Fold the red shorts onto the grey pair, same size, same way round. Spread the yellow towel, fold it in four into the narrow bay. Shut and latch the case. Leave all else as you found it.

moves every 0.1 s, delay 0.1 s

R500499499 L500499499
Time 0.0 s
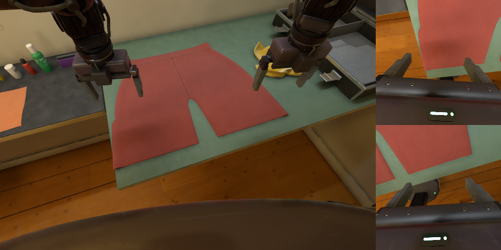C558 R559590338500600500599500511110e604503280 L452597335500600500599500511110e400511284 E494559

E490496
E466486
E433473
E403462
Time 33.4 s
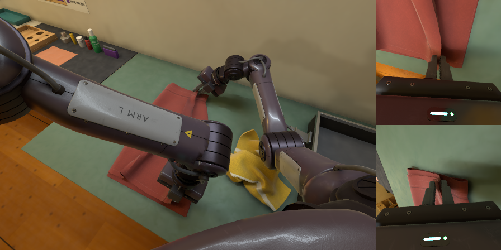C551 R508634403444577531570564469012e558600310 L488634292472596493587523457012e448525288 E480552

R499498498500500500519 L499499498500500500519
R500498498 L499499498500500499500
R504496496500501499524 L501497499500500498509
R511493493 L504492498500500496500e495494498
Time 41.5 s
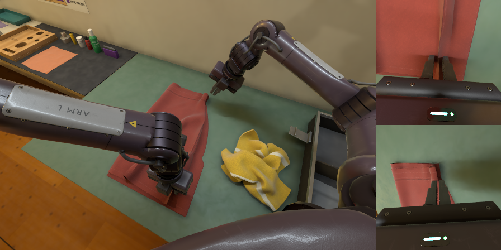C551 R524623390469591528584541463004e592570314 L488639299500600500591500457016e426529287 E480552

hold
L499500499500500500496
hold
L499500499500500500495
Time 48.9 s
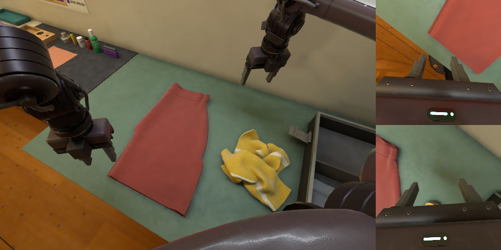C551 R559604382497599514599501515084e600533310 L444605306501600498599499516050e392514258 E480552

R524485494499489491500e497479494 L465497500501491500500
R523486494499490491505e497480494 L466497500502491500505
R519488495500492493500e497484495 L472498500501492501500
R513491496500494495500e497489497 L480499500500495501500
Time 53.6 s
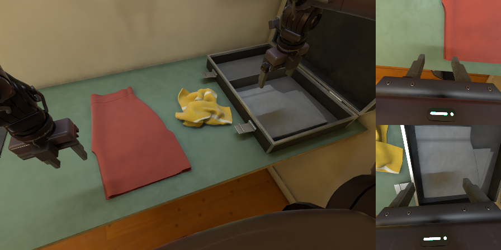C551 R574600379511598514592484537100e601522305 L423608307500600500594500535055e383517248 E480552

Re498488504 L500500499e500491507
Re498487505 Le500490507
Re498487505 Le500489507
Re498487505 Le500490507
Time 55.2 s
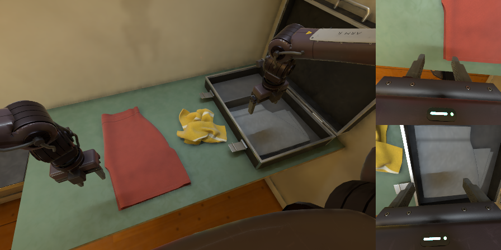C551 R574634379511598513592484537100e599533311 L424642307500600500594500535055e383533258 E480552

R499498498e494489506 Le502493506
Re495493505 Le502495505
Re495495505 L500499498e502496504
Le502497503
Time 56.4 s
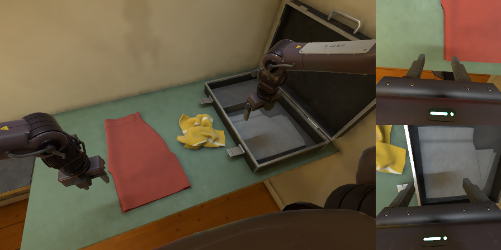C551 R571644379509599514592486537100e597537313 L423651308500600500595500532055e384537261 E480552

R454512497500502507493e490522511 L497503513500514500500e504511507
R451512497499501508500e488522511 L497503514500516500500
R453512496499501508496 L497502513500516500503
R454512496500502509500 L497502513501515500500
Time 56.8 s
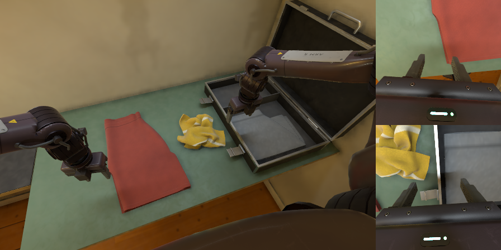C551 R551649378499599512594496534086e594545317 L423652314501600500600499510055e386541263 E480552

R455511496500502509496 L498503512501515500500
R457511495500502508500 L498504512500515501500
R459510496500502508496 L498504512500515501500
R461510496500502508500e482509510 L498504511500515500500
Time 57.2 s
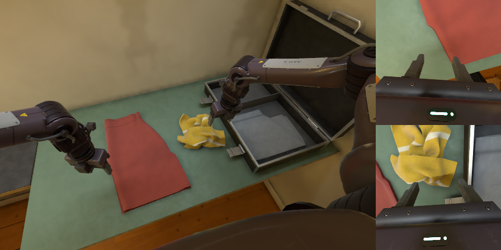C551 R531655377487598512595508531078e588550321 L422654320500600500599500486058e390541267 E480552

R462510495500502508495 L498504510501515500500
R464508494500501508500 L499504510501516500500e506508507
R467508493499502508497 L499504509500516500500e504512506
R469507493499503508500 L499504508500515500500e508511508
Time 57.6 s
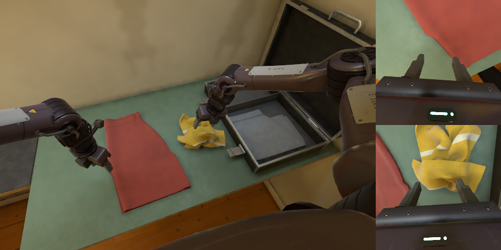C551 R515660375476596512594520529070e582554324 L421656325500600500593500463058e392542270 E480552

R471507492500504507500 L499505508500514500500e509505509
R474507491499508504500 L500506508500512500500
R476506492497513501497 L500506508501510500500
R476506492496515500500 L500507507501510501500e507510507
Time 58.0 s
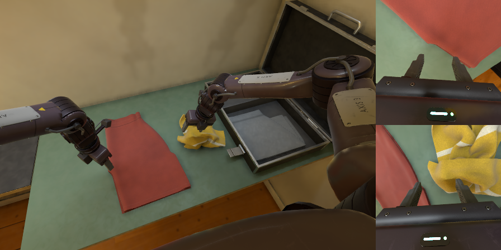C551 R502664372469594513594528518067e577559325 L421659330500600500583499445058e395545273 E480552

R477506491497515499500 L500507507500510501500e509511509
R478505492497515499500 L500507507500510500500e509511507
R479505492497515500500 L500507508501510500500e508511507
R479505492497515500500e480518500 L501509506500509500500e508510507
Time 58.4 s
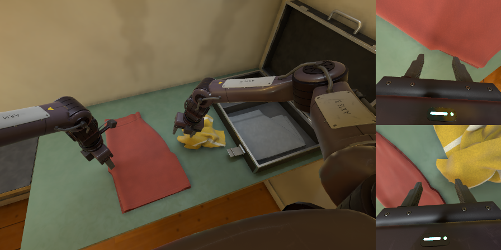C551 R494666369473595514596528497067e570563327 L421662333500600500575500434058e398549276 E480552

R480505492497515499496e480522498 L501509506500509500500e511510508
R482505492496514499500e480521498 L501509506500510500500e511513506
R483504493497514500495e480519497 L501509505500510500500e508514506
R484505493497515500500e480519496 L500509504501509500500
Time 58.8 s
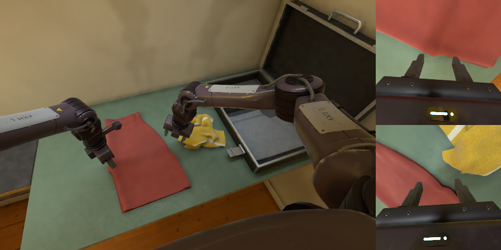C551 R484669366477596515593526473066e562571326 L422666336500600500564500423058e402553278 E480552

R484505494497515499500e479521494 L501509504501510500500
R486505494497515499500e480527490 L501509503500510500500e510512505
R488505494497515500500e482531486 L500509503500509501500e509514504
R490506495496515500500e481531484 L500508501500509501500e509511503
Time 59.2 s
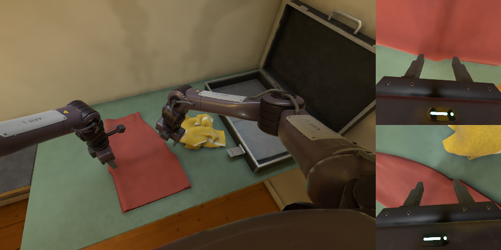C551 R477672364482597515583523448062e555581323 L422672339500600500550500413058e405557280 E480552

R492507495496515499497e478527483 L501508500500509500500
R493507495496514498500e476522484 L500507500501506500500
R494506495496514497500e474517486 L500507499501503500500
R495507494496514496500e474513487 L500508498500502500500
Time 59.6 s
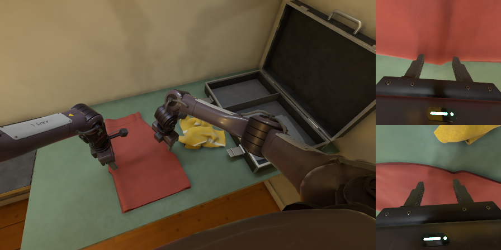C551 R473675362487598511569517430059e547593316 L422675340500600500540500408058e407560280 E480552

R495507494496514496500e474510487 L500508499500502500500
R496508493496515497500e476507489 L500507499500502500500e506512501
R497508493496515497500e478504491 L501507499500502500500e506514500
R498507494496514497500e479501493 L500507498500502500500
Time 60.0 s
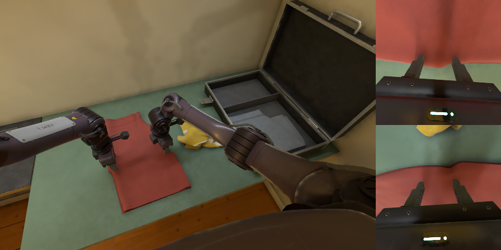C551 R471679360494600506552508415059e537598310 L422679340500600500537500407058e408564281 E480552

R499507493496513497500e482500494 L500507499500503500500
R500506495497511497500e486499496 L501505499
R501504496498508498500e489498498 L501503498
R501501497499504499500 L500501498500501500500
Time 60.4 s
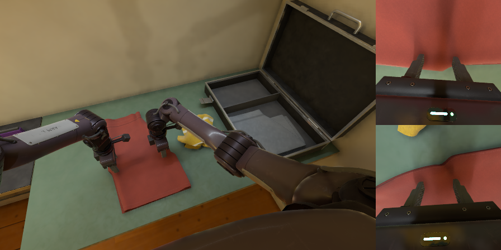C551 R470682358499600501537501407059e531600307 L422682340500600500534500406058e410567281 E480552

hold
L501499499
hold
hold
hold
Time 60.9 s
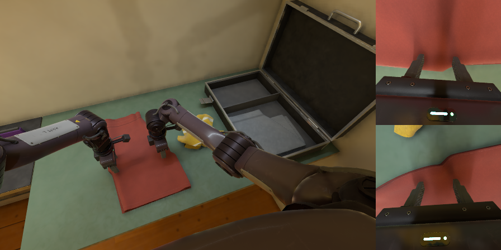C551 R470683358501600500533500406059e530600306 L422683340500600500533500406058e410567281 E480552

R502498499 L501499498
hold
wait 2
R502502499 L501501499
R503507499 L501505499
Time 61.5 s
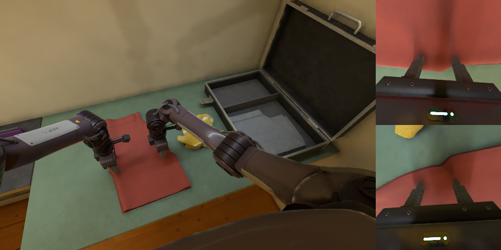C551 R471683358500600500533500406059e530600306 L422683340500600500533500406058e410567281 E480552

R504510499500500501500 L501507498501500501500
R504511500 L501507499
R503510499 L501505499
R503508499500501500500 L501504498
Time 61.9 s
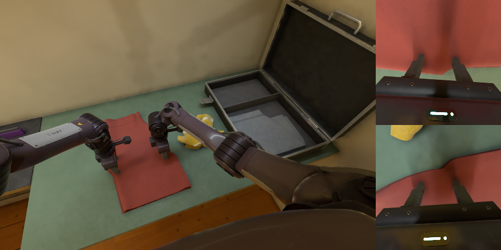C551 R471687358499600500534500406059e530600306 L422686340500600501533501406058e412569281 E480552

R503507499 L501504499
R503505499 L501504500499500500503
L501504499499500500503
R503504499 L501504499500500500503
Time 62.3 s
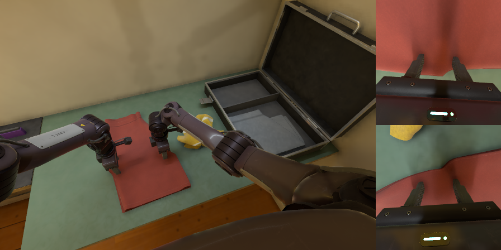C551 R471687359499600500533500406059e529599308 L422687341500600500533500406058e413571283 E480552

L501503499501500500503
hold
hold
hold
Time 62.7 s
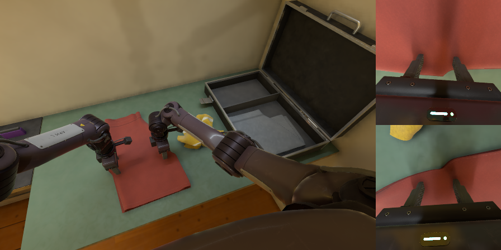C551 R471687359499600500533500406059e529600308 L422687341500600501533501406060e413571282 E480552

hold
L501503498500500500497
hold
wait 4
L501504499500500500503
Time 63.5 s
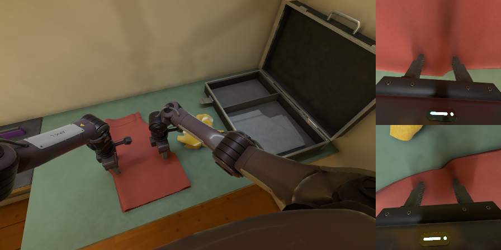C551 R471687359499600500533500406059e529600308 L422687341500600500533501406058e413571282 E480552

hold
L501503499
R503504499500500499494 L501503499500500500496
hold
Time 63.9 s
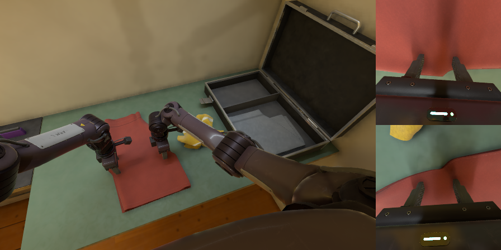C551 R471687359499600500533500406059e529600308 L422687341500600500533500406058e413571282 E480552

L501504498
hold
L501503498
hold
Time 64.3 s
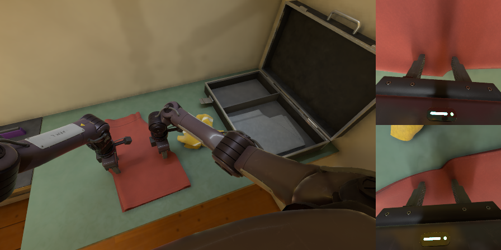C551 R471687359500600500533500406054e529599308 L422687341500600500533500406055e413571282 E480552

R503504498500500500495 L501503498500500500494
L501504498
hold
R502505498 L500503498
R502505498500500500494 L500503498500500500494
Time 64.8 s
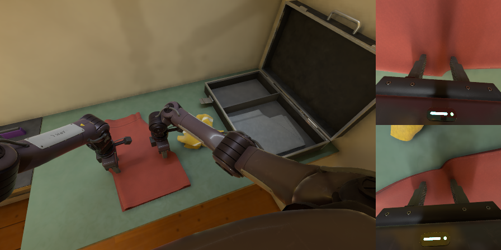C551 R471687359499600500533500406049e529600307 L422687341500600500533500406049e413571282 E480552

hold
hold
R503504498 L501504499
R503504498500501499494 L501504499500500501495
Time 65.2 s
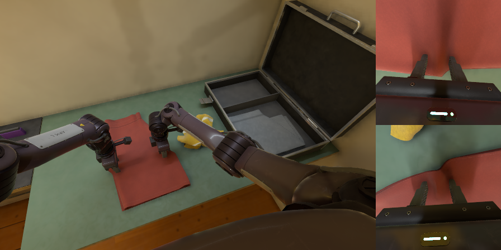C551 R471687359499600500533500406044e529600307 L422687341500600500533500406044e413571282 E480552

hold
R502505498
L500503498
R502505498500500500495 L500503498500500500494
R502506498
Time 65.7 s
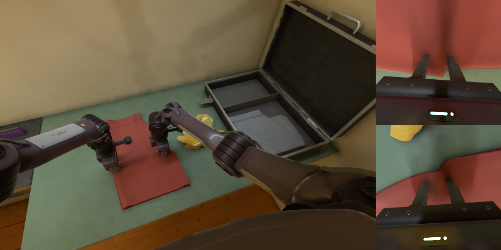C551 R471687359500600500533500406039e529600307 L422687341499600500533501406039e413571282 E480552

hold
L500504498
R502505498499500500493 L501504498500500500494
hold
hold
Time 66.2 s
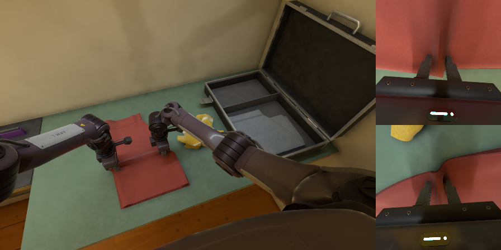C551 R471687359499600500533501406029e529600308 L422687341500600501533501406029e413571282 E480552

L500503498
R502505497500500499495 L500503498500500500495
hold
hold
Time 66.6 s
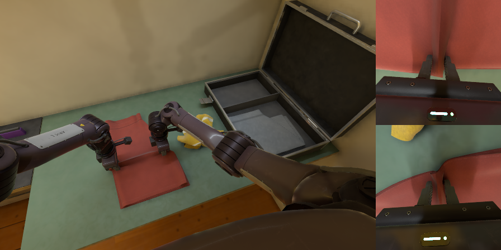C551 R471687359499600500533500406024e529599308 L422687341500600501533501406024e413571282 E480552

hold
R503505497500500500494 L500504498500500500494
hold
L500503498
hold
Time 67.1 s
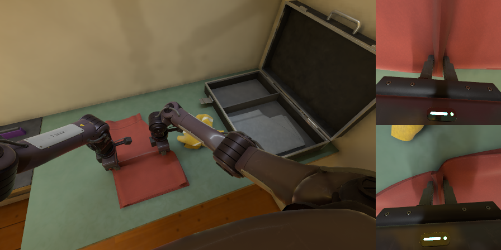C551 R471687359499600501533501406019e530600307 L422687341500600501533501406019e412571282 E480552

R503506497499500499494 L500503499500499500494
hold
R503505497
hold
R503505498499500500494 L499503499500500501494
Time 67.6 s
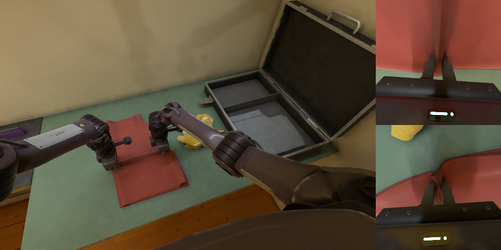C551 R471687359499600500533501406015e529600308 L422687341500600501534501406015e412571282 E480552

hold
hold
hold
R503504497500500499496
